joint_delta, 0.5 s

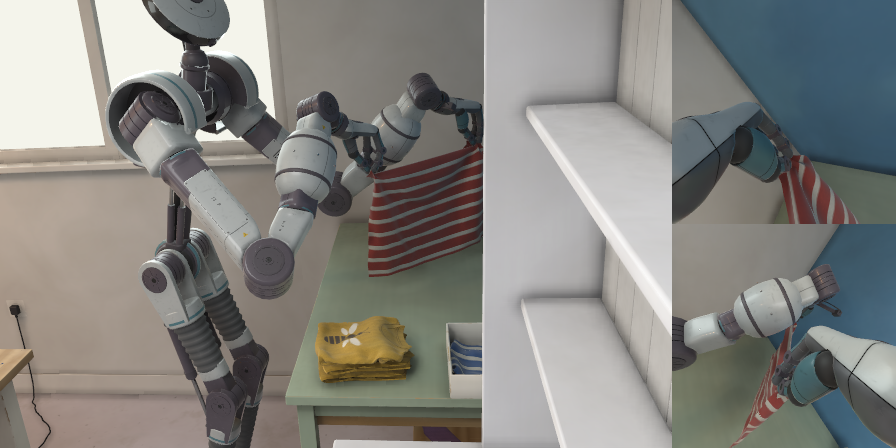R joints 56 23 -45 136 42 -89 27, 487 98 1162, 16 19 -97, 62 75 24, 0, tips 21 53 151, 36 60 153, 6 65 153. L joints 47 13 -2 107 -27 -100 33, 751 411 1161, 21 25 -95, -60 -73 -33, 0, tips 22 -52 152, 32 -67 154, 5 -64 152. Torso joints 549. Base. Camera 907 -1690 1685, -26 90 -35, 96 26 -7

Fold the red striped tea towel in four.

R500500500500499499501500t505524489i493486493m500492496 Lt503475489i498517492m501505498 B500500500
